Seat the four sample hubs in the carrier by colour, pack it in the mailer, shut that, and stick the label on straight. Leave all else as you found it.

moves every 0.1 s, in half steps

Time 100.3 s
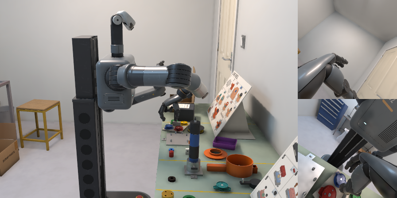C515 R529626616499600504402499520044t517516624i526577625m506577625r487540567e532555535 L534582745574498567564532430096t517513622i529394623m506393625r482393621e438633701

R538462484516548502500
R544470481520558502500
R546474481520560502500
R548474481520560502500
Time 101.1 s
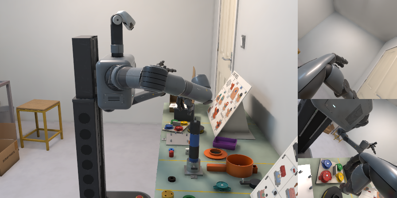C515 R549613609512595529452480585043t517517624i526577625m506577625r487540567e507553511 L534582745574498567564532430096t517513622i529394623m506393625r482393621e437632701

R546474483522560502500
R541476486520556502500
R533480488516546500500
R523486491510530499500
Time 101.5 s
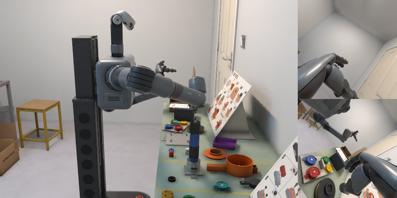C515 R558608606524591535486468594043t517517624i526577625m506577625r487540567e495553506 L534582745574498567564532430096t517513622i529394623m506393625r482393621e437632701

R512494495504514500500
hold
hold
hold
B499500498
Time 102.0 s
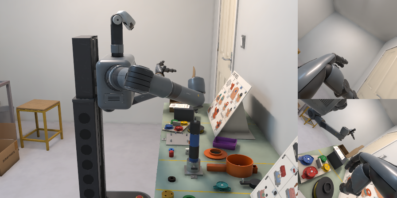C515 R559608606525591535489467594043t517517624i526577625m506577625r487540567e493552505 L534582745574498567564532430096t517513622i529394623m506393625r482393621e437632701

B497500493
B492500484
R498498500 B488500474
L498498498 B483501464
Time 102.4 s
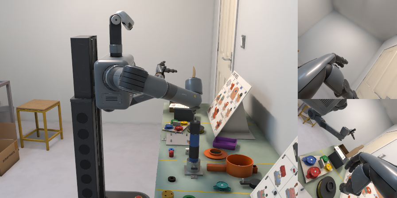C515 R556608603525591534492467594043t517517624i526577625m506577625r487540567e486552504 L536583743576498565562532429096t517513622i529394623m506393625r482393621e437632701

R496498498 B479501456
B476501449
B473502444
R500500500 L500500500 B469502436
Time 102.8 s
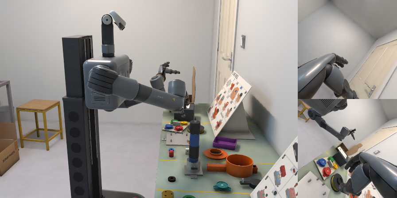C515 R540608587530591530506467594043t517517624i526577625m506577625r487540567e458552501 L542582729585498553551532420096t517513622i529394623m506393625r482393621e438632703

B466502431
B464503427
R498498500500502500500 L500500500 B462503422
B461503420
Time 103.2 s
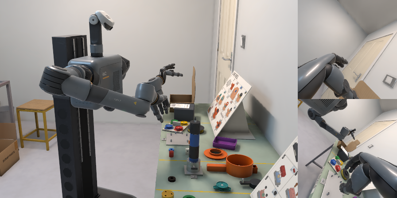C515 R514608570536591522527467590043t517517624i526577625m506577625r487540567e414552504 L546582708594498533532532411096t517513622i529394623m506393625r482393621e440633705

B460503419
B459504417
B458504417
B459504418
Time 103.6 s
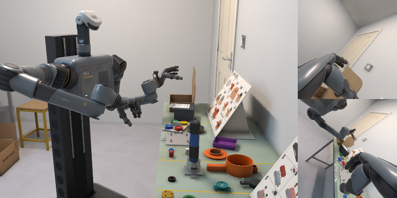C515 R480608558541590513549467581043t517517624i526577625m506577625r487540567e367552519 L545582684600498509509532406096t517513622i529394623m506393625r482393621e442633708

B460503421
B462503424
B463503427
B465503430
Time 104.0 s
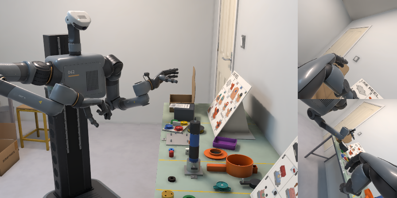C515 R446608556542590503566467567043t517517624i526577625m506577625r487540567e327552543 L539582662599498485487532406096t517513622i529394623m506393625r482393621e444633710

B468503436
L500500502 B471502444
B474502450
B478502457
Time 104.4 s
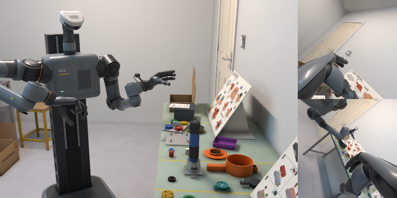C515 R421608559542590495577467554043t517517624i526577625m506577625r487540567e301552568 L531582648595498468470532410096t517513622i529394623m506393625r482393621e446633711

B482502463
B486501472
R504502500 L502502500 B490501480
R504502500500498500500 B494501488
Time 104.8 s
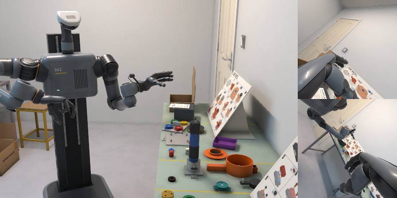C515 R408608562542590491582467547043t517517624i526577625m506577625r487540567e290552582 L526582641592498460463532413096t517513622i529394623m506393625r482393621e446633712

R504500500 L502500502 B496501494
R502500498 B492501498
B481501498
B468501500
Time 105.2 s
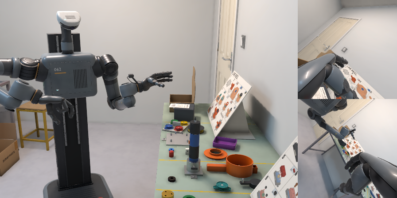C515 R406609565541591491582467546043t517517624i526577625m506577625r487540567e287552587 L524583642591498458461532414096t517513622i529394623m506393625r482393621e445632715

B458501504
B449500507
B442500508
B436500508
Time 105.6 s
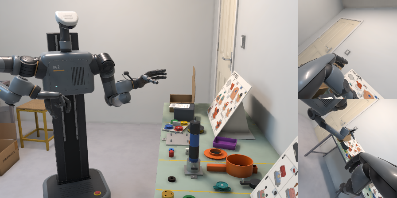C515 R398608582542590491582467546043t517517624i526577625m506577625r487540567e279552607 L517582658591498458461532414096t517513622i529394623m506393625r482393621e438632734

B434499507
B433499506
B435499505
B439499504
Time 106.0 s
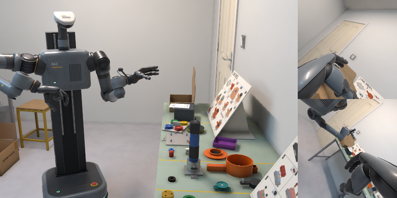C515 R387608612542590491582467547043t517517624i526577625m506577625r487540567e269552632 L506582689591498458461532414096t517513622i529394623m506393625r482393621e427632761

B445499504
B453499503
L502502496 B463499502
B473499501
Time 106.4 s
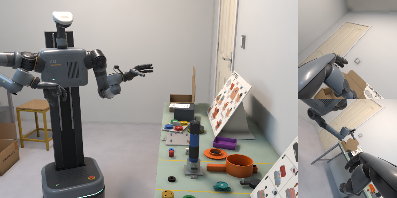C515 R380608632542590491582467547043t517517624i526577625m506577625r487540567e262552651 L498582710591498459462532413096t517513622i529394623m506393625r482393621e419632781

B485499500
B496499501
B504499507
B508499517
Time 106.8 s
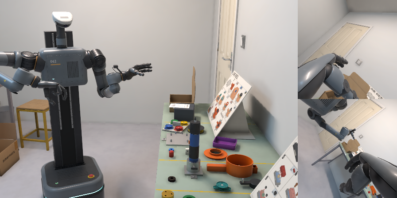C515 R380608634542590491581467548043t517517624i526577625m506577625r487540567e262552653 L497582714592498460463532413096t517513622i529394623m506393625r482393621e417632784

B511499528
R502500502 L502500504 B514499538
B517500548
B520500558
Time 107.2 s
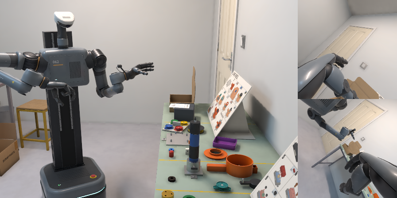C515 R394608632543590496576467556043t517517624i526577625m506577625r487540567e274552638 L502582724595498470472532409096t517513622i529394623m506393625r482393621e415632785

R504500500 B523500565
L500500502 B526501571
B528501579
B529501583
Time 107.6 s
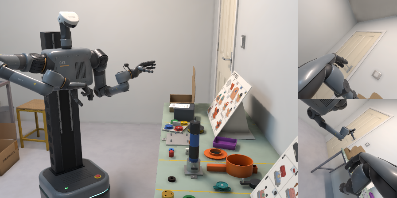C515 R420608633543590505563467570043t517517624i526577625m506577625r487540567e302552615 L508582743599498489490532406096t517513622i529394623m506393625r482393621e411632787

B529502584
B530502587
B530502587
B530502584
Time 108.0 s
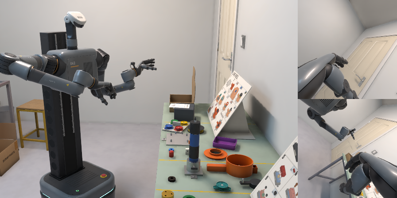C515 R451608640540590515545467583043t517517624i526577625m506577625r487540567e340552595 L510582769599498513513532406096t517513622i529394623m506393625r482393621e405632788

B529502582
B527502578
B525502571
B523502564
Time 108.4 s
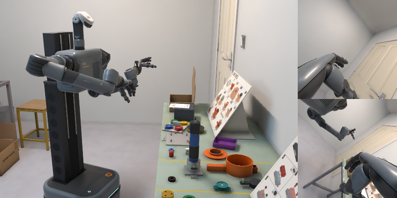C515 R477608654536590523525467591043t517517624i526577625m506577625r487540567e379552585 L506582792594498535533532411096t517513622i529394623m506393625r482393621e400632787

B520502555
L500500500 B516501546
B513501535
R496498498 B510501524
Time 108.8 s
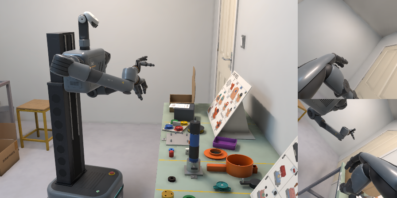C515 R492608665532591528512467594043t517517624i526577625m506577625r487540567e405552583 L501583806588498548546532417096t517513622i529394623m506393625r482393621e396632786

L500498498 B506501514
L502500496
R498500498
hold
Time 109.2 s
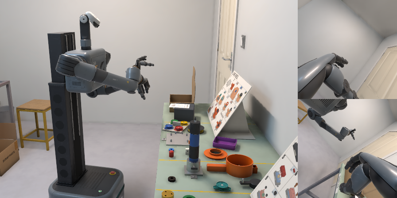C515 R495608667531590529509467594043t517517624i526577625m506577625r487540567e409552583 L500582808587498550548532418096t517513622i529394623m506393625r482393621e396632786

hold
hold
hold
hold
B500500500
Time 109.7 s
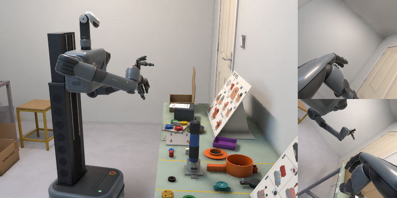C515 R494608667532590529510467594043t517517624i526577625m506577625r487540567e409552583 L500582808587498550548532418096t517513622i529394623m506393625r482393621e396632786

R502498500
R512492501502502496500
R528484501505506489500
R546474499508508483500
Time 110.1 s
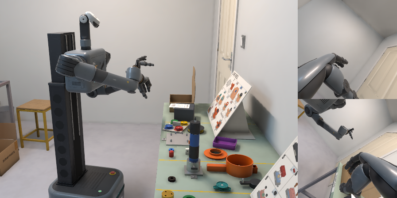C515 R499605667537588530510464593043t517517624i526577625m506577625r487540567e410553583 L500582808587498550548532418096t517513622i529394623m506393625r482393621e396632786

R564462495512512477500e512508501
R579454488511518473500e516508502
R592450476511524471500e514510501
R603448465509530469500e520520502
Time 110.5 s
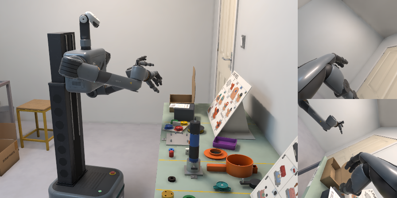C515 R517595663557576530515454588043t517517624i526577625m506577625r487540567e413555583 L500583808587498550548532418096t517513622i529394623m506393625r482393621e396632786

R609450450505536469500e520520502
R608456434503540474500e520524502
R604468418498542480500e520524502
R595486407493544489500e524530501
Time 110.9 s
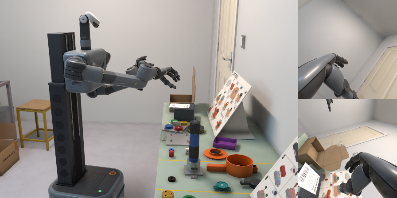C515 R540587648575565511532451581043t517517624i526577625m506577625r487540567e418559584 L500583808587498550548532418096t517513622i529394623m506393625r482393621e396633786

R582504403490544497500e525520503
R566526402489540507500e519512504
R543546413486532518500e516534502
R520564427485522528500e515552504
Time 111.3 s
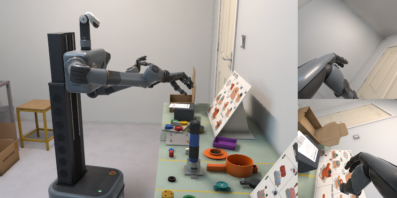C515 R553594627569571486556461573043t517517624i526577625m506577625r487540567e423563585 L501582808587498550548532418096t517513622i529394623m506393625r482393621e397633786

R502576439484514534500e513544505
R487578457486502536500e515534506
R475574474488492537500e515526506
R465566490490484537500e511514505
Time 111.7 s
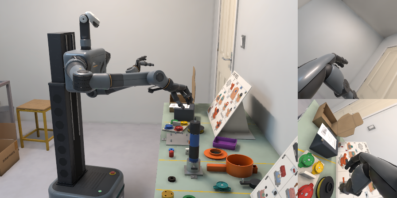C515 R550609619551583478563481576043t517517624i526577625m506577625r487540567e425571586 L501582808587498550548532418096t517513622i529394623m506393625r482393621e396632786

R460556500491480533500e506510503
R461546508495476529500e511510505
R463536512499476524500
R469524511500478518500
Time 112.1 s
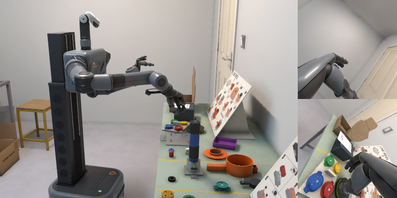C515 R540620621534592483550498587043t517517624i526577625m506577625r487540567e427573587 L501582808587498550548532418096t517513622i529394623m506393625r482393621e396632786

R475516511499482512500
R485508508501488508500
R492504505
hold
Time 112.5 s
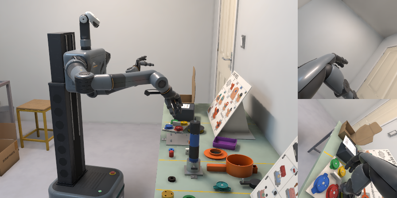C515 R537622622531594486543500590043t517517624i526577625m506577625r487540567e427573587 L501583808587498550548532418096t517513622i529394623m506393625r482393621e396632786

hold
R500502500m500499499
R502512502t500506500i499494500m500493499
R505526506t500512500i499489500m500488500
R505532508t500506500i500498500m500497500r500500499
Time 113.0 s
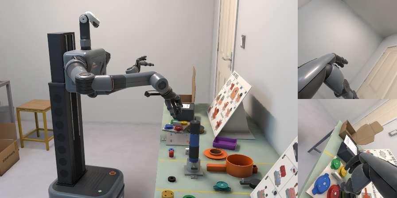C515 R537625623531594485543500590032t517522624i526571625m506571624r487540567e428575587 L500582808587498550548532418096t517513622i529394623m506393625r482393621e396632786

R505532508t500500499i500499500m500499500r500499500
R503532506498498500500t500502500i500496500m500497500r500499500
R502532504t501506499i500496499m500496499r500500499
R502530502500500500500t501516496i499492498m500492497r500500498
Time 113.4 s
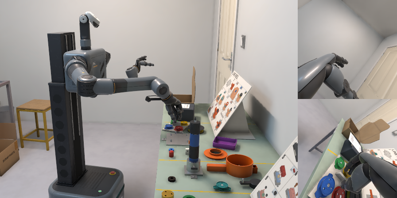C515 R538631624531594485542501591024t517527623i525567625m506567624r487540566e429578588 L500582808587498550548532418096t517513622i529394623m506393625r482393621e396632786

R500526500t500502500i500498500m500498500r500501500
R498516500t500502500i500499500m500499500
Rt501509498i500495499m500495499r500501498
Rt502517495i499491498m500491497r500500497
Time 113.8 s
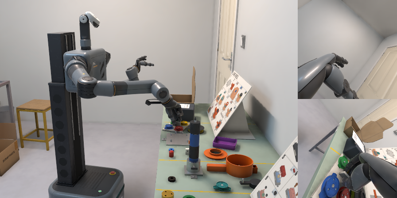C515 R538635624531594485543500590012t517535622i525563624m506563623r487541566e429579589 L501582808587498550548532418096t517513622i529394623m506393625r482393621e396632786

Rt499496501i500501501m500501501r500499501
Rt499494502i500503501m500502501
Rt500504499i500498499m500498499r500500501
Rt502518494i499491497m500491497r500500497
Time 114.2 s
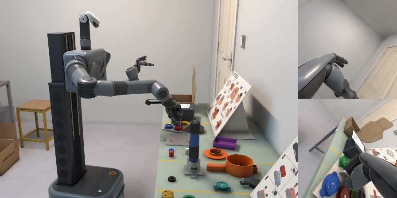C515 R538635624531594485543500590010t517535622i525562624m506561623r487540566e429579589 L500582808587498550548532418096t517513622i529394623m506393625r482393621e396632786

Rt502521492i499490497m500490496
Ri499491497m500491497r500500497
Ri499490497r500500497
Rt502517493m500491496
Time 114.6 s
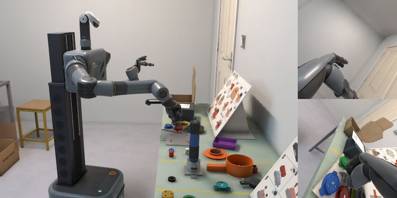C515 R538635624531594485543500590003t517540621i525560623m506559623r487540562e429579589 L501582808587498550548532418096t517513622i529394623m506393625r482393621e396632786

Ri499490497m500491496r500500497 L506500499500502502500
Rt502518492m500490496 L527500493501512508500
R500494500t502519492i499489496r500501497 L549498487502522516500
R500478500 L563498483502528522500
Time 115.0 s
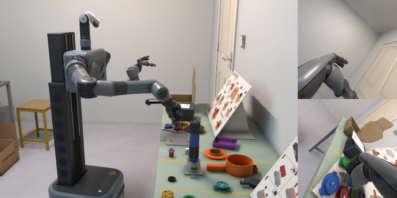C515 R538635624531594485543500590002t517540621i525559624m506558623r487540559e429579589 L506583806590503543539535415096t517513622i529394623m506393625r482393621e399633787

R500456500 L569498483502530522500e537502526
R496434500500498500500r500501499 L571498482502530522500e543500530
R494418503500496500500 L573498482503532524500e547498529
R494408503500496500500 L572498480503532524500e550494531
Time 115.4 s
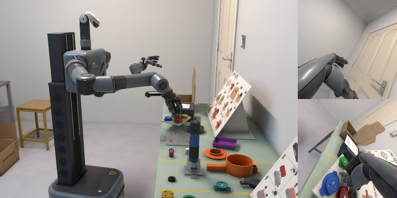C515 R538622624531594486542500591002t517540621i525559624m506558623r487542557e428574588 L522583802596518522513541410096t517513622i529394623m506393625r482393621e408633793

R493410511500494500500 L572498480503532524500e554492532
R498420534500490500500 L572498480503532524500e558488536
R501444562500486502500 L570498478503532524500e560482538
R505472584500482502500 L570498474503532524500e561476540
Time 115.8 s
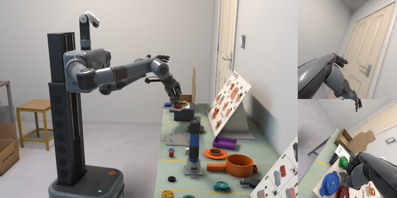C515 R537606631532594488535500594002t517540621i525559624m506558623r487542557e431569588 L537583797594534500485542411096t517513622i529394623m506393625r482393621e420630800

R508494594500482500500 L565498469503532524500e558472538
R510502597500482500500 L557498466503532524500e556468538
R510502597502482500500 L551498464503532524500
R510504595502484500500 L543498467503532524500
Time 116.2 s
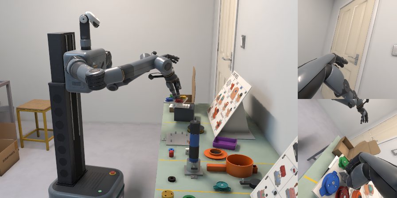C515 R539605652533594492522500598002t517540621i525559624m506558623r487542557e441571594 L549583789584550480457539418096t517513622i529394623m506393625r482393621e432624808

R512506593500484500500 L539498466503532524500
R514508589500486500500 L536498462503532524500
R515506585500488498500e544502539 L534498460503532524500e545454529
R515508581500490498500e540500540 L532500458505532524500
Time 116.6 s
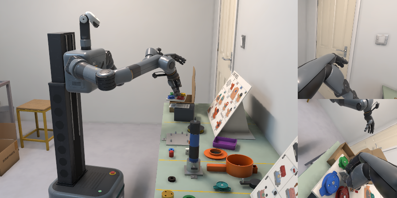C515 R542607671534594495512501599002t517540621i525559624m506558623r487542557e451573602 L557584781568564463434531432096t517513622i529394623m506393625r482393621e442616814

R516508577502492500500e541502544 L532498456505532524500
R518512576502494500500 L531498454503532524500
R520514574500494500500 L531500454503530524500
R520512574500494498500 L531500452503530524500
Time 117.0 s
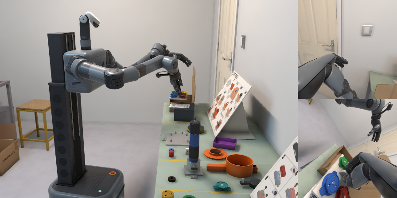C515 R546610688534594497506500600002t517540621i525559624m506558623r487542557e460574613 L563584770545575451415519450096t517513622i529394623m506393625r482393621e454606816

R520512574500492498500 L529500455502530522500
R520512574500492500500 L526500459502528520500
R518514573502494500500 L521498468502522516500
R517512565502494498500 L512498483501512508500
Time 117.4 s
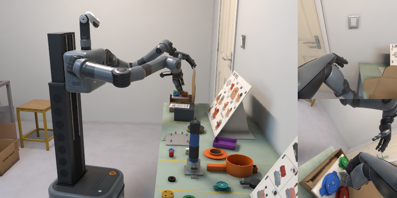C515 R550613704534594499501500600002t517540621i525559624m506558623r487542557e467575625 L568584761524581446405506468096t517513622i529394623m506393625r482393621e465598814

R513508549
R505502526500498500500
hold
R500498498
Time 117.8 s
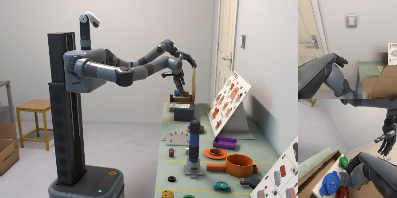C515 R552614711534594500499500600002t517540621i525559624m506558623r487542557e469575632 L569584761522581445405505470096t517513622i529394623m506393625r482393621e466597814

hold
R500504500
R498520500e498502496
R498538498
